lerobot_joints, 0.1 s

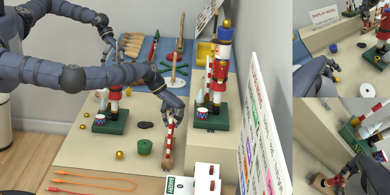R joints 87 16 -95 60 54 -68 52, 730 -129 102, -1 -21 -98, 100 -5 0, 9, tips 15 29 124, 15 61 125, 7 44 66, -10 41 58, -21 41 53. L joints 70 88 -76 114 109 -45 6, 454 307 141, -14 -42 -90, -95 33 -1, 46, tips 15 -5 124, 15 -88 125, 6 -43 74, -10 -40 66, -22 -39 59. Torso joints 647. Base. Camera 668 -1728 953, -2 90 -42, 100 5 5
{"right_j1.pos": 87.0, "right_j2.pos": 16.4, "right_j3.pos": -94.7, "right_j4.pos": 60.4, "right_j5.pos": 53.8, "right_j6.pos": -68.1, "right_j7.pos": 52.1, "right_grip.pos": 9, "right_thumb_x.pos": 15.1, "right_thumb_y.pos": 28.7, "right_thumb_z.pos": 123.7, "right_index_x.pos": 15.5, "right_index_y.pos": 61.5, "right_index_z.pos": 125.0, "right_middle_x.pos": 6.6, "right_middle_y.pos": 43.9, "right_middle_z.pos": 66.3, "right_ring_x.pos": -9.6, "right_ring_y.pos": 41.0, "right_ring_z.pos": 58.5, "right_little_x.pos": -20.8, "right_little_y.pos": 40.5, "right_little_z.pos": 53.4, "left_j1.pos": 69.6, "left_j2.pos": 88.0, "left_j3.pos": -76.0, "left_j4.pos": 114.3, "left_j5.pos": 109.3, "left_j6.pos": -44.6, "left_j7.pos": 5.5, "left_grip.pos": 48, "left_thumb_x.pos": 14.8, "left_thumb_y.pos": -4.7, "left_thumb_z.pos": 124.3, "left_index_x.pos": 15.1, "left_index_y.pos": -88.4, "left_index_z.pos": 125.3, "left_middle_x.pos": 6.5, "left_middle_y.pos": -43.1, "left_middle_z.pos": 74.0, "left_ring_x.pos": -9.8, "left_ring_y.pos": -40.3, "left_ring_z.pos": 66.0, "left_little_x.pos": -21.6, "left_little_y.pos": -38.9, "left_little_z.pos": 59.4, "t1.pos": 647.0, "forward.pos": 0.0, "left.pos": 0.0, "turn_left.pos": 0.0}

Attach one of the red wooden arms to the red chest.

{"right_j1.pos": 90.1, "right_j2.pos": 15.1, "right_j3.pos": -94.6, "right_j4.pos": 60.5, "right_j5.pos": 56.3, "right_j6.pos": -70.7, "right_j7.pos": 51.6, "right_grip.pos": 0, "right_thumb_x.pos": 15.8, "right_thumb_y.pos": 38.3, "right_thumb_z.pos": 121.4, "right_index_x.pos": 17.5, "right_index_y.pos": 51.3, "right_index_z.pos": 121.8, "right_middle_x.pos": 6.6, "right_middle_y.pos": 43.9, "right_middle_z.pos": 64.4, "right_ring_x.pos": -9.6, "right_ring_y.pos": 41.4, "right_ring_z.pos": 56.4, "right_little_x.pos": -21.1, "right_little_y.pos": 40.8, "right_little_z.pos": 52.2, "left_j1.pos": 69.3, "left_j2.pos": 88.0, "left_j3.pos": -76.3, "left_j4.pos": 114.2, "left_j5.pos": 109.4, "left_j6.pos": -44.1, "left_j7.pos": 5.1, "left_grip.pos": 48, "left_thumb_x.pos": 14.7, "left_thumb_y.pos": -4.1, "left_thumb_z.pos": 124.3, "left_index_x.pos": 15.2, "left_index_y.pos": -88.5, "left_index_z.pos": 125.3, "left_middle_x.pos": 6.5, "left_middle_y.pos": -43.1, "left_middle_z.pos": 74.1, "left_ring_x.pos": -9.9, "left_ring_y.pos": -40.6, "left_ring_z.pos": 65.2, "left_little_x.pos": -21.4, "left_little_y.pos": -38.9, "left_little_z.pos": 59.5, "t1.pos": 649.7, "forward.pos": 0.0, "left.pos": 0.0, "turn_left.pos": 0.0}
